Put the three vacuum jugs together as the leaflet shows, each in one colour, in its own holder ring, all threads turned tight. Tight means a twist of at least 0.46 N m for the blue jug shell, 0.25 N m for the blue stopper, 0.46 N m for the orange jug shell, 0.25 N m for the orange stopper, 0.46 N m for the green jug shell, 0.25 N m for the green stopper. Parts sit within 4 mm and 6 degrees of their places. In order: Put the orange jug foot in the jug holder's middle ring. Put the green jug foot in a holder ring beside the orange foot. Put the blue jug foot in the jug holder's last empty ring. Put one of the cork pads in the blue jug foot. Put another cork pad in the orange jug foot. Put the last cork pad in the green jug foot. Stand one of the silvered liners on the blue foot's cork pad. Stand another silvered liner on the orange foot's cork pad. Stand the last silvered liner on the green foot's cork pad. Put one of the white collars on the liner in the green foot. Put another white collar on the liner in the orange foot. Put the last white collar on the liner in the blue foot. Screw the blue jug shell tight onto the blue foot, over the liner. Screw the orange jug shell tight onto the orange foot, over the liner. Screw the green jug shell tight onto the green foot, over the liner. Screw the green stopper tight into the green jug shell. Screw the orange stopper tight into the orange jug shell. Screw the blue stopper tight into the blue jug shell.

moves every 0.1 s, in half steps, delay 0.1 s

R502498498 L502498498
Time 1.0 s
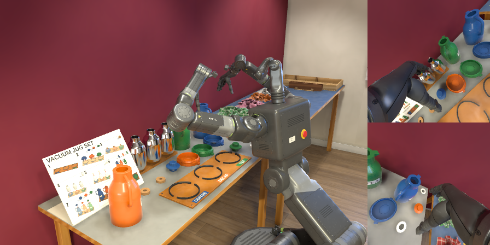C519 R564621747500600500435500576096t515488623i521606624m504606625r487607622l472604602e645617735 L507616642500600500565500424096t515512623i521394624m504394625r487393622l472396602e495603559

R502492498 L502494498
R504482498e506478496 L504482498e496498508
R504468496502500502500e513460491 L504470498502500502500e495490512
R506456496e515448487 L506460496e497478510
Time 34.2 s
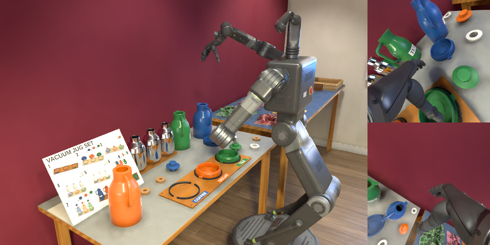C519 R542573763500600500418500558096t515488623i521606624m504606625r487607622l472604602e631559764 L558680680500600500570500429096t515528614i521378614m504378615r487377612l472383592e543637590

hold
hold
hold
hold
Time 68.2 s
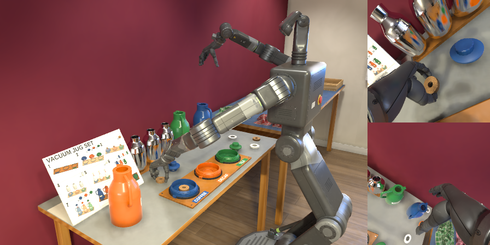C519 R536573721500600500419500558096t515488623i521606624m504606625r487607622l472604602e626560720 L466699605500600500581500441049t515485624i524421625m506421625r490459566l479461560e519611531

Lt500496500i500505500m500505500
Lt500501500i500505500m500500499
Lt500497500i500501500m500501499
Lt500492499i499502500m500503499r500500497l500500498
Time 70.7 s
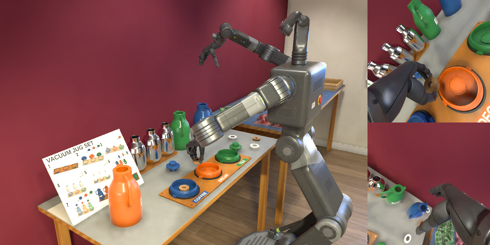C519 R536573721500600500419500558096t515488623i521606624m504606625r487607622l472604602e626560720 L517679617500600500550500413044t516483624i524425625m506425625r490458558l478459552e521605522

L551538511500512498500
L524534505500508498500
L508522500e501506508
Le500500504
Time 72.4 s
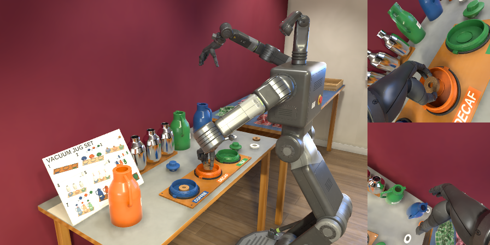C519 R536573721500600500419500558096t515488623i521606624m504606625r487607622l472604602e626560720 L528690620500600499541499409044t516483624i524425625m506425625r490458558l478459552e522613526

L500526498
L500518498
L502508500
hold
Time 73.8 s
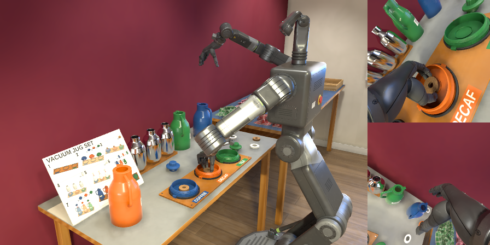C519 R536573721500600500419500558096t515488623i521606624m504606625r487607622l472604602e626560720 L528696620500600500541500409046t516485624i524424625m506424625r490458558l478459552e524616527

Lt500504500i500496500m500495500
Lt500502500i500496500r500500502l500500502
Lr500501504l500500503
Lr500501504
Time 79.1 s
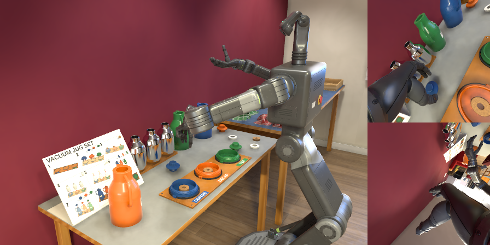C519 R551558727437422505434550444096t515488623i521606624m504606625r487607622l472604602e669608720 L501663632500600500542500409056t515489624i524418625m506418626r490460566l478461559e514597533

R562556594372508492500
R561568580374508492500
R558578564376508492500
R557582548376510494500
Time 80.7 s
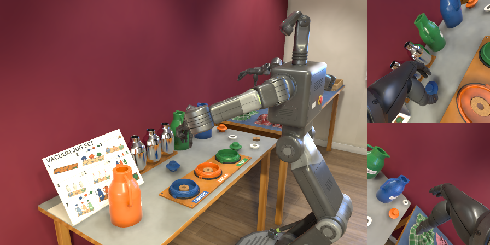C519 R602611753472590534416460536096t515488623i521606624m504606625r487607622l472604602e707600705 L501663632500600500542500409056t515489624i524418625m506418626r490460566l478461559e513597533

R536504468473512482500e510468501
R532504468475510482500e510472501
R528500468477510485500e506474502
R524500469481508485500e506476502
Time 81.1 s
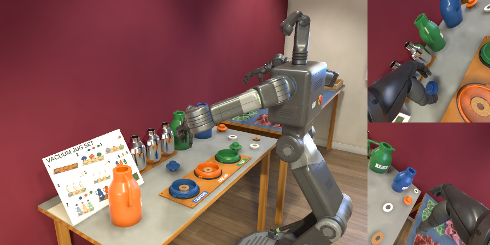C519 R611613746486598517416479550096t515488623i521606624m504606625r487607622l472604602e710594704 L501663632500600500542500409056t515489624i524418625m506418626r490460566l478461559e514597533

R520500473485506487500e504478502
R516498475487506489500e498486504
R513498479489506491500e500488502
R511498483491504491500e502488502
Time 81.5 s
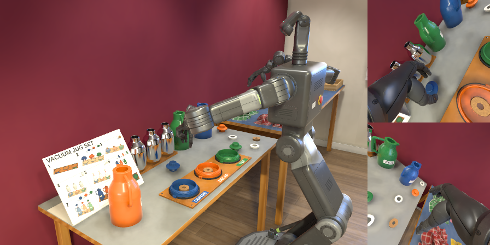C519 R616613740495600505418493556096t515488623i521606624m504606625r487607622l472604602e710590705 L501663632500600500542500409056t515489624i524418625m506418626r490460566l478461559e513597533

R509500489492502494500
R504498492
R502496496498500498500
hold
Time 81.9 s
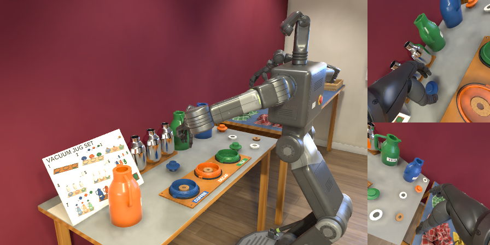C519 R618613737499600500419499558096t515488623i521606624m504606625r487607622l472604602e710588705 L501663632500600500542500409056t515489624i524418625m506418626r490460566l478461559e513597533

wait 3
R498498498
hold
R498496498
R498496498
hold
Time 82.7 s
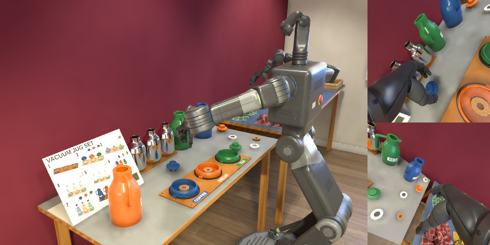C519 R618613737500600500419500558096t515488623i521606624m504606625r487607622l472604602e710588705 L501663632500600500542500409056t515489624i524418625m506418626r490460566l478461559e513597533

hold
R500516498
R500540498e507518490
R500570498e509526485
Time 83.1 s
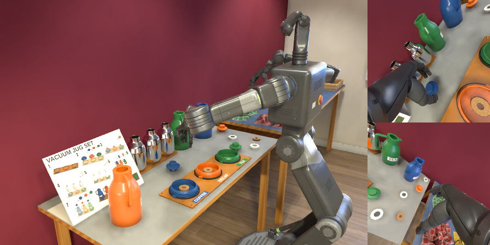C519 R618615737500600500419500558096t515488623i521606624m504606625r487607622l472604602e710588705 L501663632500600500542500409056t515489624i524418625m506418626r490460566l478461559e513597533

R498596498e511534481
R498616498e511530481
R500626498e509520485
R500632498502506500500e504506494
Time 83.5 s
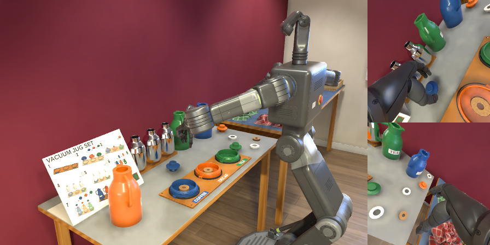C519 R617636737500600500419500558096t515488623i521606624m504606625r487607622l472604602e712594702 L501663632500600500542500409056t515489624i524418625m506418626r490460566l478461559e514597533

R500630498502514500500
R500622498500520500500
R500610500500522502500
R500608500502524502500e477538509
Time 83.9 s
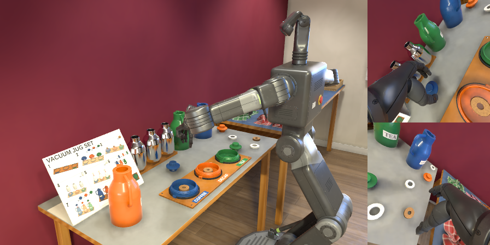C519 R618662736501600499425501566096t515488623i521606624m504606625r487607622l472604602e711594703 L501663632500600500542500409056t515489624i524418625m506418626r490460566l478461559e514597533

R500606500502524500500e483580485
R498592500502520500500e484594471
R496568498502512502500
R498540498500506500500
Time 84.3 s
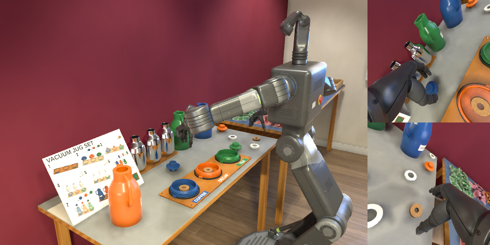C519 R618683737500600500435500576096t515488623i521606624m504606625r487607622l472604602e707607702 L501663632500600500542500409056t515489624i524418625m506418626r490460566l478461559e513597533

R500516498500502500500
hold
hold
hold
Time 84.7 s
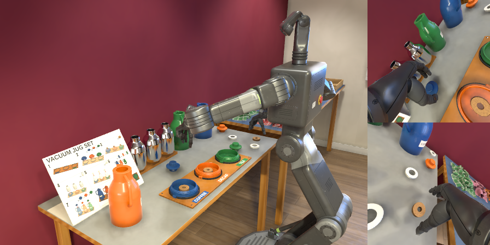C519 R618687737500600500437500577096t515488623i521606624m504606625r487607622l472604602e706613699 L501663632500600500542500409056t515489624i524418625m506418626r490460566l478461559e514597533

hold
hold
R500498500
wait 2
R500498500
Ri501500500r500492501l500498501
R500498500i502500500m501500500r500462496l502480507
Ri502500500m502500500r502437471l505449498
Rr502447450l507438471
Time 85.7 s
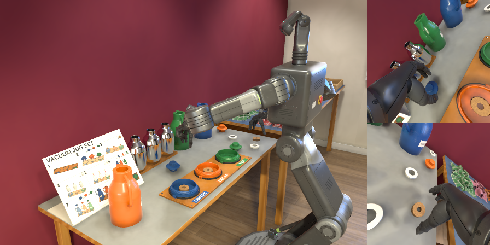C519 R618687737500600500437500577096t515488623i522605624m505606625r487581621l473592607e706612699 L501663632500600500542500409056t515489624i524418625m506418626r490460566l478461559e513597533

Rr502474451l505459452
Rr501495473l502486464
Rl500500482
hold
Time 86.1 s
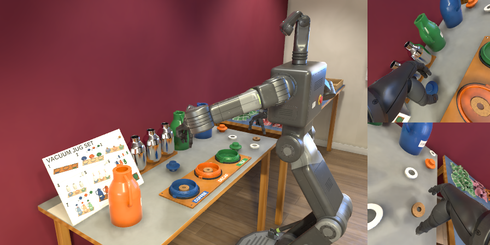C519 R618687737500600500437500577096t515488623i523606624m506606625r490540568l478538564e706612699 L501663632500600500542500409056t515489624i524418625m506418626r490460566l478461559e513597533

R500504500t500505501i501491501m500494500r500501499l501501497
R500514500t500511501i501486501m500489500r500501499
R498526500t500511501i500486500m500488500
R496534500t500512500i500495500m500488500
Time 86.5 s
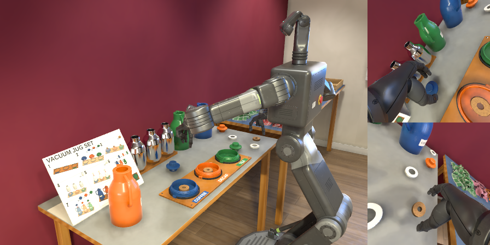C519 R618689737500600500437500577086t515496624i524594625m506598625r490540567l479539560e705613699 L501663632500600500542500409056t515489624i524418625m506418626r490460566l478461559e514597533

R498536500t500505500i500495500m500495500
R498534498t500506500i500497500m500495500
R500530498t500505500m500498500r500500499l500500499
R500524498t500515500i499494500m500493499r500500497l500500498
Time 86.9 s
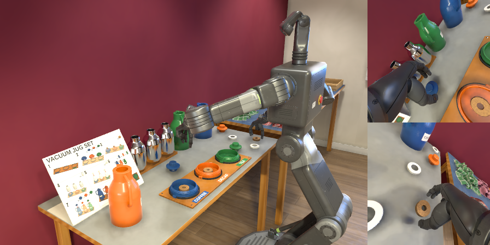C519 R617696737500600500437500577069t515504624i524588625m506590625r490540566l479539560e704619696 L501663632500600500542500409056t515489624i524418625m506418626r490460566l478461559e514597533

R500514500t500503500i500498500m500499500r500500499l500499500
Rt500497500i500501500m501500500r500500501l500500501
Rl500500501
Rt500496500
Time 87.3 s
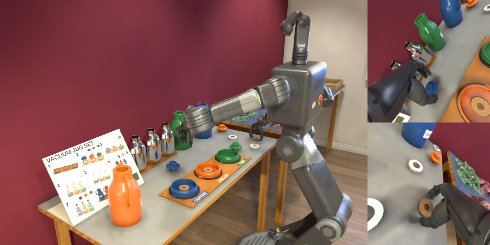C519 R617699737500600500437500577063t515509624i524586625m506587625r490540566l479539560e703621695 L501663632500600500542500409056t515489624i524418625m506418626r490460566l478461559e514597533

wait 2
Rt500505500i500494500m500495500
hold
Rt500505500m500495500
Rt500504500i500495500m500495500
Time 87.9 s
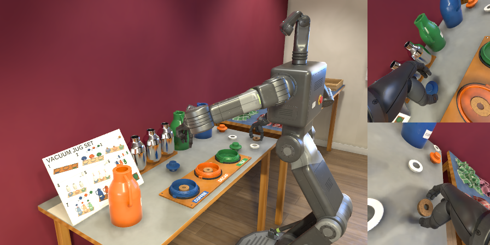C519 R617699737500600500437500577059t515510624i524583625m507584625r490540566l479539560e703621695 L501663632500600500542500409056t515489624i524418625m506418626r490460566l478461559e514597533

Rt500504500i500495500m500495500
Rt500504500i500495500m500495500
Rt500504500i500495500m500495500
Rt500504500i500495500m500495500
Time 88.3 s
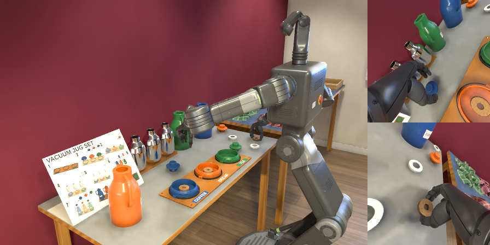C519 R617699737500600500437500577048t515514624i524577625m507578625r490540566l479539560e703621695 L501663632500600500542500409056t515489624i524418625m506418626r490460566l478461559e514597533

Rt500499500i500501500m500495500
Ri500501500m500498500
Rt500505500i500498500r500500499l500500499
Rt500510499i500495499m500499499r500500497l501500497
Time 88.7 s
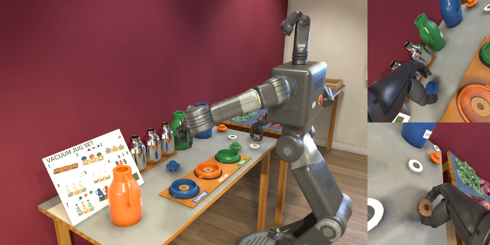C519 R617699737500600500437500577046t515514625i524576625m507574625r490540566l479539560e703621695 L501663632500600500542500409056t515489624i524418625m506418626r490460566l478461559e514597533

hold
Ri499495499m500496499r500500497
Rr500500497l500500497
Rt501507499
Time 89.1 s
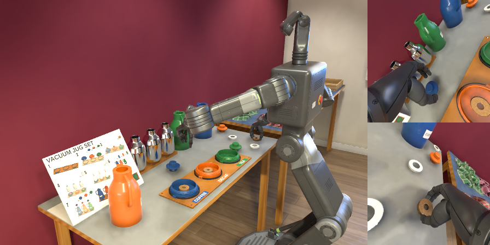C519 R617699737500600500437500577043t515516624i524575625m507575625r490540563l479539557e703621695 L501663632500600500542500409056t515489624i524418625m506418626r490460566l478461559e514597533

Rr500500497
R500496498t501508499r500501497l500501498
R500482500
R496466496
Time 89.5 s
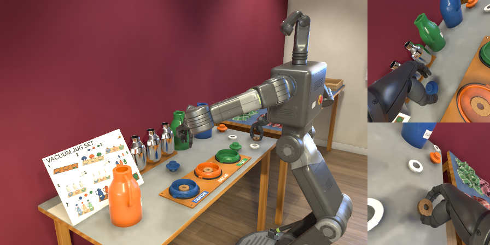C519 R617699737500600500437500577043t515516624i523575625m507574625r490540560l479539554e703621695 L501663632500600500542500409056t515489624i524418625m506418626r490460566l478461559e514597533

R479452477500498500500r500501499l500501499
R461448451500494500500
R442452428500488498500
R431464414500484498500
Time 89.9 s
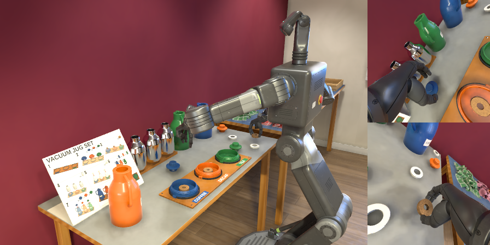C519 R614691732500600500435500576043t515516624i523575625m507574625r490542558l478541553e703619696 L501663632500600500542500409056t515489624i524418625m506418626r490460566l478461559e514597533

R424470405500482500500
R422474403500480500500e452550493
R422476403500478500500
R424476405500478500500
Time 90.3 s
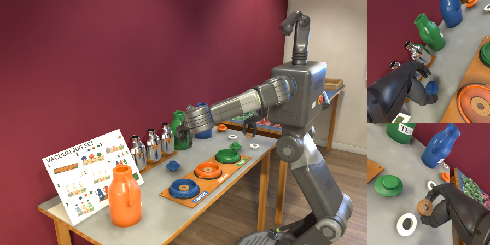C519 R599684714500600501426500568043t515516624i523575625m507574625r490542558l478541552e696628695 L501663632500600500542500409056t515489624i524418625m506418626r490460566l478461559e513597533

R424476405498478500500
R424478405498476500500
R424480403498476502500
R424484403498478502500
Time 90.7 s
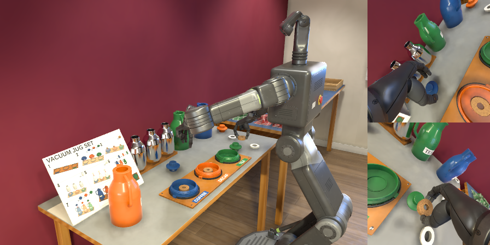C519 R583680694501600500416500555043t515516624i523575625m507574625r490542558l478541552e681639691 L501663632500600500542500409056t515489624i524418625m506418626r490460566l478461559e513597533

R422490403500480500500
R424500405500480500500e408536464
R433518416500484500500e426528465
R448536433500488502500e448520465
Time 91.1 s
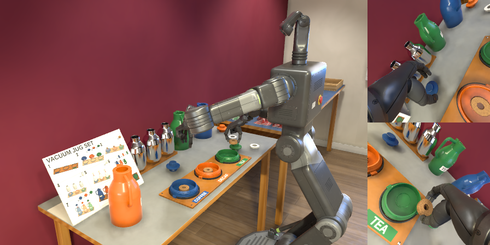C519 R567678674501600500409500542043t515516624i523575625m507574625r490542558l478541552e663648684 L501663632500600500542500409056t515489624i524418625m506418626r490460566l478461559e513597533

R469542458500492502500
R487536481
R498522494498498500500
R502508500
